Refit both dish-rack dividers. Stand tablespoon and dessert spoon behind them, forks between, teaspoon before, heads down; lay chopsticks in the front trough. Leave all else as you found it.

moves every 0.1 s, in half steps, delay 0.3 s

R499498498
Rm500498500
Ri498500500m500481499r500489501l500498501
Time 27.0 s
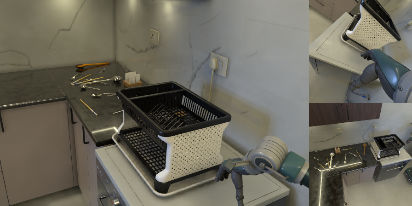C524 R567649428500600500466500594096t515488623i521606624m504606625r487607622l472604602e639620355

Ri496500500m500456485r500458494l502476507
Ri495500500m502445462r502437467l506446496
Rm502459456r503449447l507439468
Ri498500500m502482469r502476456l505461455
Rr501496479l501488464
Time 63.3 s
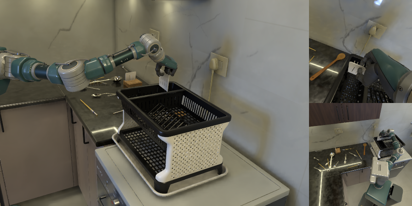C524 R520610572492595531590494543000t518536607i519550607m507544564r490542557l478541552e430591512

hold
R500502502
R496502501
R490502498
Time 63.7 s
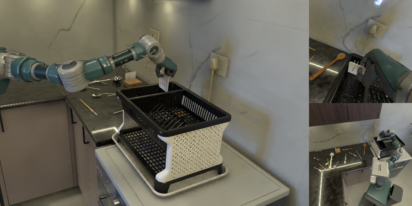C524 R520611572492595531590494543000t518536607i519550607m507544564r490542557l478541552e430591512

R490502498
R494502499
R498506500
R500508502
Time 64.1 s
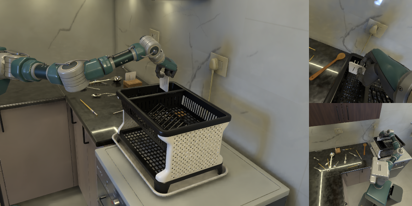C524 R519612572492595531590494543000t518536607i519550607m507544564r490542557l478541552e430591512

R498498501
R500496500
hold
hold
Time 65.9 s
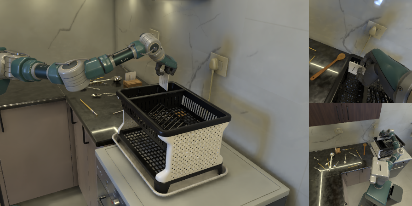C524 R519609572491595531589494544000t518536607i519550607m507544564r490542557l478541552e430591513

R496506501
R498506501
R500504502
R500502502
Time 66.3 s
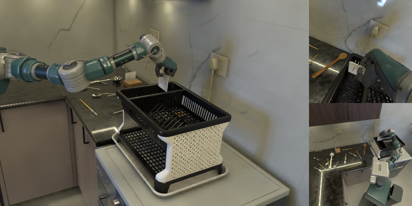C524 R519610571489594531588494547000t518536607i519550607m507544564r490542557l478541552e430592512

hold
R494502500
R492502498
R492502498
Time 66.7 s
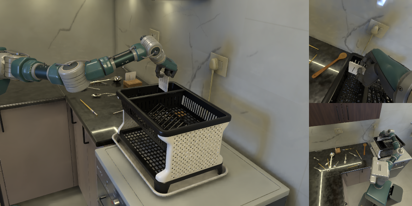C524 R519612572489594531588494547000t518536607i519550607m507544564r490542557l478541552e430592513

R494502499
R498504501
R500508502
R498498501
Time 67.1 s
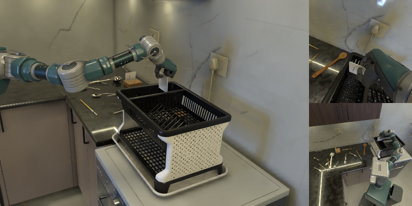C524 R518612571490594531588494547000t518536607i519550607m507544564r490542557l478541552e430592512

R498496500
R498498500
hold
hold
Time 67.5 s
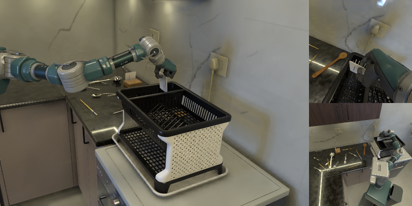C524 R518612572490594531588494547000t518536607i519550607m507544564r490542557l478541552e430592512

hold
R498486501
R498476501
R498482501
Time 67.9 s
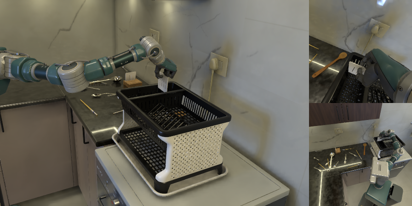C524 R518612571489594531588494547000t518536607i519550607m507544564r490542557l478541552e430592512

hold
hold
hold
hold
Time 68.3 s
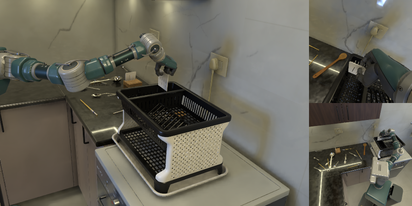C524 R518609571489594531588494547000t518536607i519550607m507544564r490542557l478541552e430591513

R498498501
R503500503502502500500
R505502505
R501506502
R498508501
R496506501
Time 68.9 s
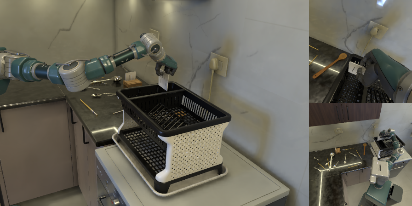C524 R519609572489594532588494547000t518536607i519550607m507544564r490542557l478541552e431591513

R498504501502500500500
R500504502
R500504502t499504498i501496497
hold
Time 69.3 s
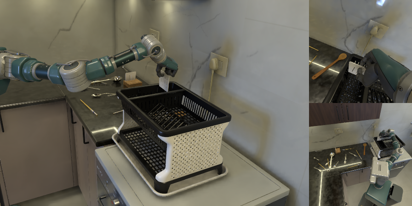C524 R520611572489594532588494546000t518536607i519550607m507544564r490542557l478541552e431592514

R496500501
R492502498
R490502498
hold
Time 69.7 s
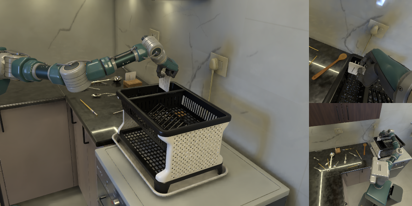C524 R520612572489594533588494546000t517536607i520550607m507544564r490542557l478541552e431592514

R496500499
R500506502
R500508502
R497510503
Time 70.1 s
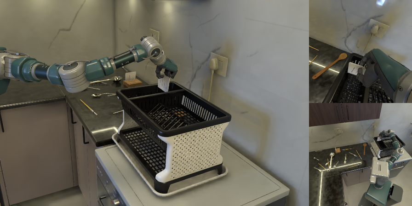C524 R519612572489594533588494546000t517536607i520550607m507544564r490542557l478541552e430592513

R496510501
R496508501500498498500
R496510501500496498500
R496510501500496500500
